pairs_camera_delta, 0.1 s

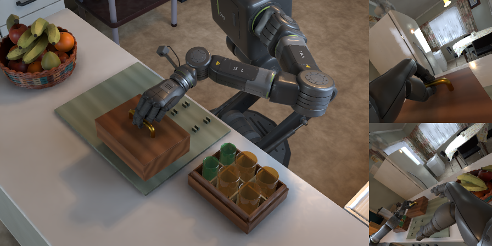R -217 -490 1453, 55 73 -40, -83 42 -38, 96, tips 15 -12 123, 21 106 124, 4 106 125, -13 107 122, -28 104 102. L -117 -2 1239, -51 80 31, 42 -8 91, 0, tips 15 -40 124, 23 -50 125, 6 -48 124, -10 -41 58, -22 -41 53. Base. Camera 1039, 2 -68 -73

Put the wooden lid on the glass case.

R: position x=+0 y=+0 z=+0 rotation rx=-0.1 ry=+0.0 rz=+0.0 | L: position x=+16 y=-29 z=-40 rotation rx=+0.0 ry=+0.1 rz=+0.0 thumb thumb_x=+2 thumb_y=-13 thumb_z=-5 index index_x=-1 index_y=+6 index_z=-2 middle middle_x=-1 middle_y=+5 middle_z=-3 ring ring_x=+0 ring_y=-1 ring_z=-2 little little_x=+0 little_y=-1 little_z=-2
